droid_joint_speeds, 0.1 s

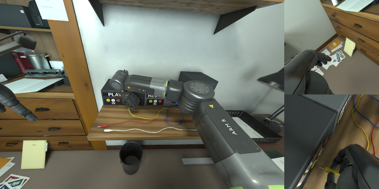R joints 111 19 -97 73 -100 99 -14, 637 -126 34, 42 26 -87, -22 -90 -38, 0, tips 18 36 106, 18 57 108, 7 45 62, -10 44 56, -22 42 51. L joints 153 41 -113 111 -85 102 -59, 468 227 204, 15 -9 -98, -50 -86 0, 96, tips 15 12 123, 21 -106 124, 4 -106 125, -13 -107 122, -28 -104 102. Torso joints 181. Base. Head -20 22. Camera 168 -31 406, 80 -32 -51, -33 -94 6

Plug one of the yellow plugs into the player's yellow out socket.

[-0.03, -0.14, -0.01, -0.28, 0.01, 0.05, 0.11, 1.00, 0.000, 0.000, 0.000, 0.000, 0.000, 0.000, 0.000, 0.000, 0.000, 0.000, 0.000, 0.000, 0.000, 0.000, 0.000, 0.00, 0.00, 0.00, 0.00, 0.00, 0.00, 0.00, 0.00, 0.000, 0.000, 0.000, 0.000, 0.000, 0.000, 0.000, 0.000, 0.000, 0.000, 0.000, 0.000, 0.000, 0.000, 0.000, 0.000, 0.000, 0.000, 0.00, 0.00, 0.00]
